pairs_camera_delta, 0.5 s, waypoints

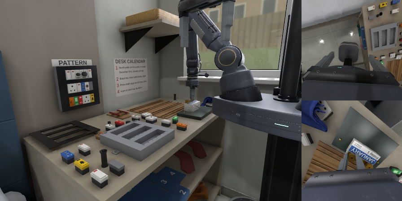R 271 -19 1088, 3 98 22, -2 22 -98, 23. L 123 -146 397, 3 98 21, -54 -16 82, 110. Base. Camera 1093, -3 -98 -21

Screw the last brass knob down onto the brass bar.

R: position x=-1 y=+0 z=-2 rotation rx=+0.4 ry=+16.4 rz=+3.9 grip=+10 | L: position x=+0 y=+0 z=-1 rotation rx=+0.0 ry=+0.0 rz=+0.0 | base forward=+0 left=+0 turn_left=+0.0
